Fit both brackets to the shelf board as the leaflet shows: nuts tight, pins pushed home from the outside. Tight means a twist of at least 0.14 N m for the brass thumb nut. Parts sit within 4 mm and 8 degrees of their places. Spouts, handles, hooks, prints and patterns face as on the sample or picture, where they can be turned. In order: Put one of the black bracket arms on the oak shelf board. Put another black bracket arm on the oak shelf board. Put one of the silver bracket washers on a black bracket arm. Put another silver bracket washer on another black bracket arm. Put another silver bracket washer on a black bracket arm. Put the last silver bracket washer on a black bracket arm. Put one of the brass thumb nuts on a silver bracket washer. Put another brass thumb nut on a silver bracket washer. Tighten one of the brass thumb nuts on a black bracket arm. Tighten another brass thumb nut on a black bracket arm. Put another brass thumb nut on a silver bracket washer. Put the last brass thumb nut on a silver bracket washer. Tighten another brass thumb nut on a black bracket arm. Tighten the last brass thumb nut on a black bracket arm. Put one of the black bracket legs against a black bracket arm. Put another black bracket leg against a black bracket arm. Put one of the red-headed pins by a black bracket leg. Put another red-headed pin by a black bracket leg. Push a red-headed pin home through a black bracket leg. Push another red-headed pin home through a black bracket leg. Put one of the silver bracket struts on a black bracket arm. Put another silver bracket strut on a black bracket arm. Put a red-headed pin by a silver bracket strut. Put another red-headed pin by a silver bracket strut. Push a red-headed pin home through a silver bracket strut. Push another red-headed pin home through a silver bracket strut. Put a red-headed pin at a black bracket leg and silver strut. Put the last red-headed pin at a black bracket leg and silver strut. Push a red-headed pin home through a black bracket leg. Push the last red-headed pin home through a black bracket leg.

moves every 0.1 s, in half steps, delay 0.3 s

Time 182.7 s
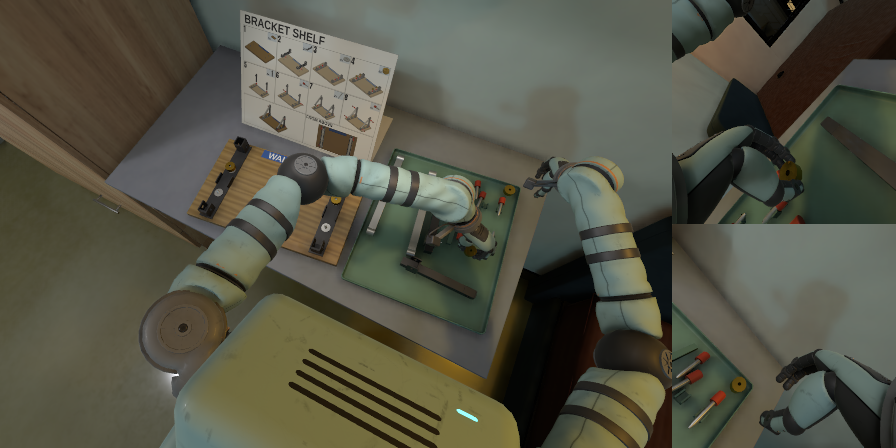C567 R607676348500600499538501592038t513514605i520564606m505565605e601637251 L564687313501600501410500543019t513478604i520447605m506445605e476625327

R492528513500492498500 L429480529
R495516509 L446486522e454488511
R495508505502498500500 L466490513
R498502502 L483492505
R498500498 L492494501
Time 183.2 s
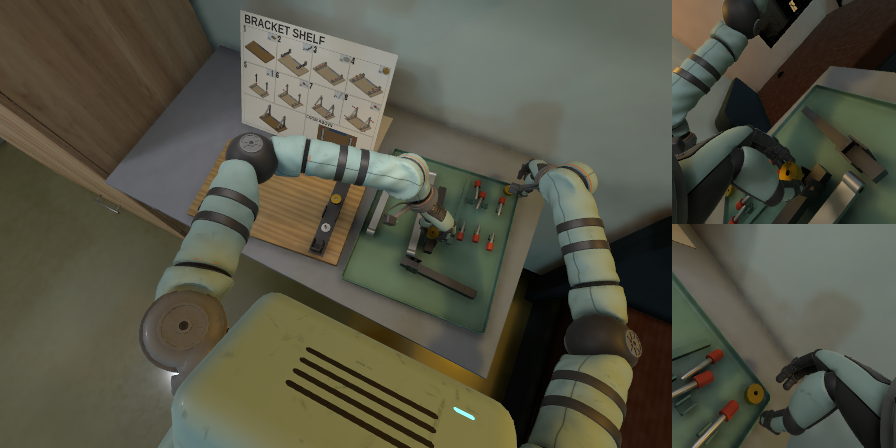C567 R604688354500600499529501596038t513514605i520564606m505565605e594640258 L543682322501600500409500542019t513478604i520447605m506445605e454621335

hold
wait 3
R498496498
hold
hold
hold
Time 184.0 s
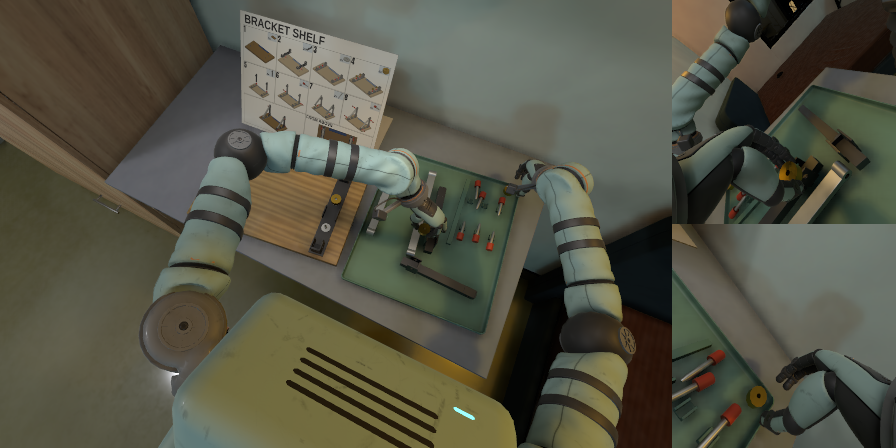C567 R604689355500600500528500596038t513514605i520564606m505565605e592641259 L540681324500600500409500542019t513478604i520447605m506445605e449619336

hold
hold
R499494496
hold
R499496496
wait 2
R491514503500498500500
R485532508
R485532504
R492524499
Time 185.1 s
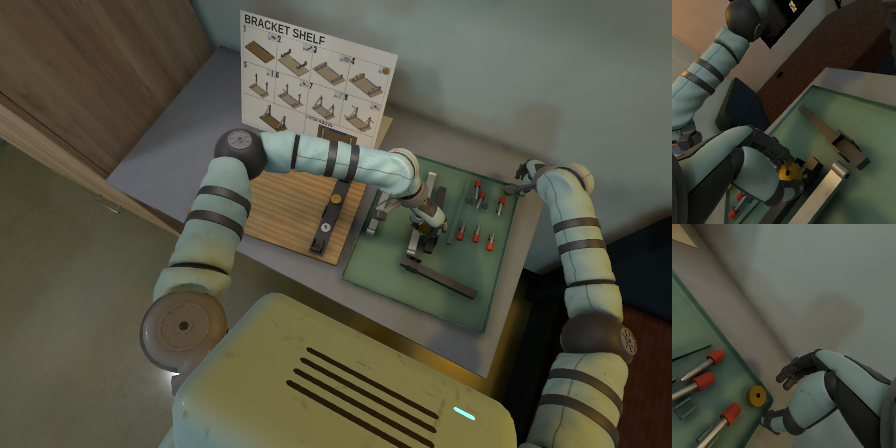C567 R604689355500600500528500596038t513514605i520564606m505565605e593641258 L540681324500600500409500542019t513478604i520447605m506445605e449619336

R496512489
R495502483
R493496479
R493494481
R496490489
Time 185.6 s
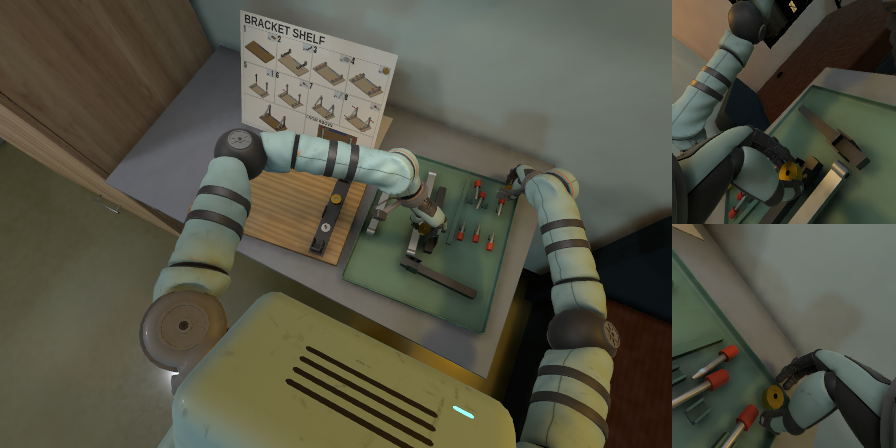C567 R602697356500600500527500596038t513514605i520564606m505565605e589644260 L540681324500600500409500542019t513478604i520447605m506445605e449619336

R500482500
hold
R498492500
hold
hold
